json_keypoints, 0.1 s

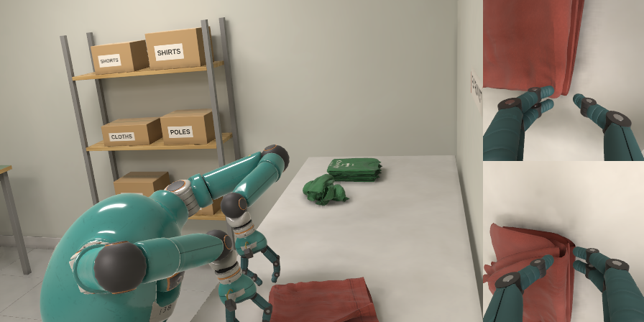R 443 -145 82, 29 5 -95, -93 -20 -30, 29, tips 0 -24 145, 12 22 147, -12 22 147. L 396 97 82, 29 5 -96, -93 -20 -29, 28, tips 0 23 146, 12 -22 147, -12 -22 147. Base. Camera 844 -1153 809, -35 90 -27, 94 33 -11
{"right": {"points": [407.5, -151.3, 196.7, 465.3, -140.2, 89.3, 420.0, -150.1, 74.9], "thumb": [0.0, -23.5, 145.3], "index": [11.5, 22.3, 146.6], "middle": [-11.5, 22.0, 146.5]}, "left": {"points": [361.6, 91.9, 197.0, 373.7, 92.5, 75.2, 418.9, 102.3, 89.3], "thumb": [0.0, 23.2, 145.5], "index": [11.5, -22.2, 146.5], "middle": [-11.5, -22.3, 146.6]}, "base": [0.0, 0.0, 0.000]}

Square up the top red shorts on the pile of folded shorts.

{"right": {"points": [412.3, -149.6, 207.5, 471.7, -138.8, 99.9, 417.4, -150.7, 84.2], "thumb": [0.0, -28.6, 145.3], "index": [11.5, 27.3, 146.6], "middle": [-11.5, 27.0, 146.5]}, "left": {"points": [365.9, 94.1, 206.6, 372.0, 93.4, 83.5, 424.8, 105.2, 98.9], "thumb": [0.0, 27.2, 145.5], "index": [11.5, -26.2, 146.5], "middle": [-11.5, -26.3, 146.6]}, "base": [0.0, 0.2, 0.000]}
